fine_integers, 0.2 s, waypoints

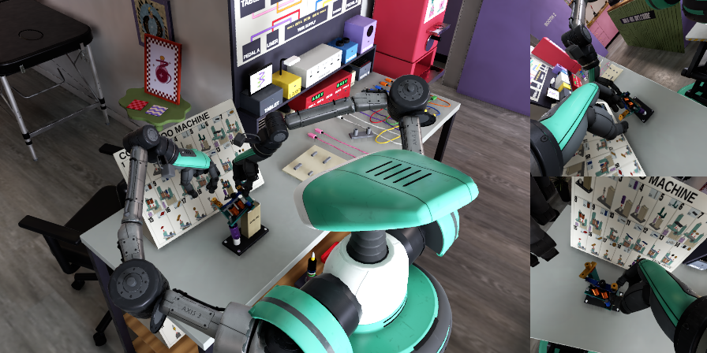R 480 -118 1070, -23 33 -91, 95 -11 -28, 4, tips 17 33 124, 17 58 126, 6 45 62, -10 43 56, -22 41 51. L 489 16 1156, -3 -7 -100, 32 94 -8, 26, tips 15 -26 124, 24 -67 126, 6 -67 125, -10 -40 66, -21 -39 59. Base. Camera -223 566 1950, 51 -56 -65, -74 -67 0
47954,-11808,106978,-20696,-17716,-584,375,1748,3305,12388,1728,5837,12591,645,4522,6224,-998,4313,5615,-2191,4148,5100,48885,1552,115556,-5119,-30754,1197,2627,1493,-2596,12434,2354,-6704,12555,617,-6743,12547,-995,-4001,6614,-2146,-3867,5920,0,0,0

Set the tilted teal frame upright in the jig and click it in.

47856,-11939,107036,-20639,-17894,-799,0,1818,5138,11714,1876,4124,11956,641,4526,6218,-1021,4257,5593,-2153,4150,5091,48842,1529,115568,-5120,-30756,1191,2680,1479,-2597,12432,2370,-6736,12591,615,-6760,12554,-1004,-3985,6550,-2122,-3869,5922,4,0,0
